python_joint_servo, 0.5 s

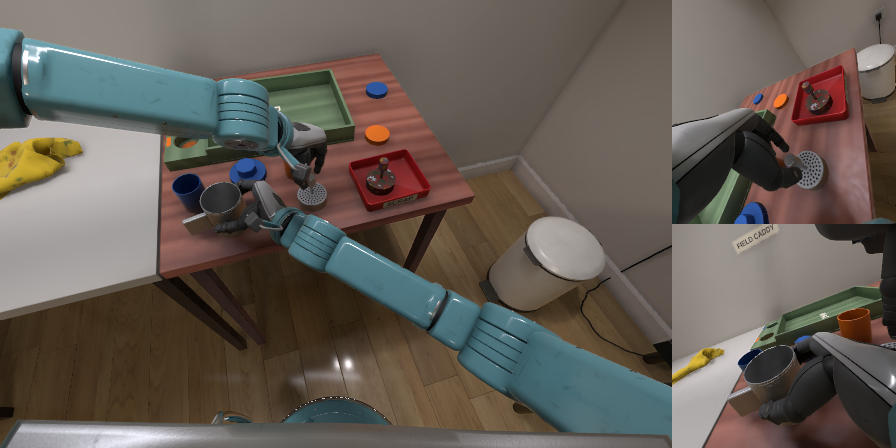R joints 39 -2 -62 80 0 -29 100, 495 212 43, 2 90 -44, 100 -2 0, 62, tips 16 8 124, 21 85 125, 4 86 125. L joints 106 26 -117 99 55 -42 64, 555 57 76, 0 0 -100, -87 50 0, 16, tips 15 -25 124, 15 -69 125, 7 -43 74. Torso joints 252. Camera 161 1 513, 55 1 -84, 2 -100 0
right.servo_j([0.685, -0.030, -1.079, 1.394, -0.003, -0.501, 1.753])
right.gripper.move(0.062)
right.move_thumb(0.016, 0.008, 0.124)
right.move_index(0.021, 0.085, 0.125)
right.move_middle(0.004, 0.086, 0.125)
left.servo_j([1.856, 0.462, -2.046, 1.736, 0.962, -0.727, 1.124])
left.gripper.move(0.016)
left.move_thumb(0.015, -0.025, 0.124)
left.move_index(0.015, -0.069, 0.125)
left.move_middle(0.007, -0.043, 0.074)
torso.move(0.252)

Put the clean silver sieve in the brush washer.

right.servo_j([0.685, -0.029, -1.079, 1.395, -0.001, -0.500, 1.754])
right.gripper.move(0.047)
right.move_thumb(0.018, 0.043, 0.117)
right.move_index(0.020, 0.063, 0.122)
right.move_middle(0.004, 0.073, 0.124)
left.servo_j([1.845, 0.461, -2.046, 1.731, 0.949, -0.725, 1.129])
left.gripper.move(0.010)
left.move_thumb(0.015, -0.030, 0.124)
left.move_index(0.015, -0.064, 0.125)
